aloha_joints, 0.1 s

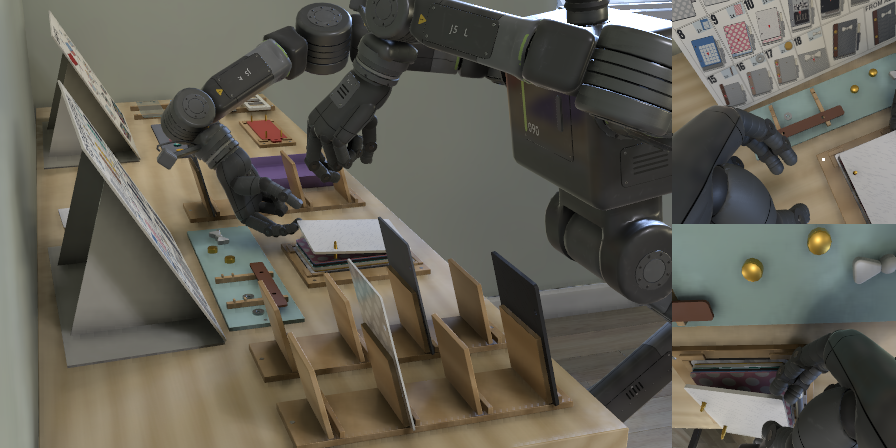R joints 105 18 -119 55 -30 94 -107, 491 -61 58, -76 63 -17, 1 -25 -97, 22, tips 15 28 124, 23 65 125, 5 65 125, -10 41 59, -22 41 54. L joints 123 49 -94 113 98 -74 75, 459 120 185, -29 -34 -89, -95 -2 31, 34, tips 15 -22 124, 24 -71 125, 6 -71 126, -10 -40 66, -21 -39 60. Torso joints 191. Base. Camera 825 1295 531, -27 -90 -33, -96 29 0
[2.141, 0.861, -1.648, 1.968, 1.712, -1.288, 1.315, 0.35, 0.015, -0.022, 0.124, 0.024, -0.071, 0.125, 0.006, -0.071, 0.126, -0.010, -0.040, 0.066, -0.021, -0.039, 0.060, 1.841, 0.317, -2.079, 0.967, -0.526, 1.648, -1.865, 0.23, 0.015, 0.028, 0.124, 0.023, 0.065, 0.125, 0.005, 0.065, 0.125, -0.010, 0.041, 0.059, -0.022, 0.041, 0.054, 0.191, 0.000, 0.000, 0.000]

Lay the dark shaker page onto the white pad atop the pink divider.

[2.141, 0.861, -1.647, 1.970, 1.712, -1.289, 1.316, 0.35, 0.015, -0.022, 0.124, 0.024, -0.071, 0.125, 0.006, -0.071, 0.126, -0.010, -0.041, 0.066, -0.021, -0.039, 0.060, 1.933, 0.359, -2.057, 0.987, -0.556, 1.667, -1.886, 0.27, 0.015, 0.027, 0.124, 0.023, 0.067, 0.125, 0.006, 0.068, 0.125, -0.010, 0.041, 0.063, -0.021, 0.039, 0.056, 0.191, 0.000, 0.000, 0.000]
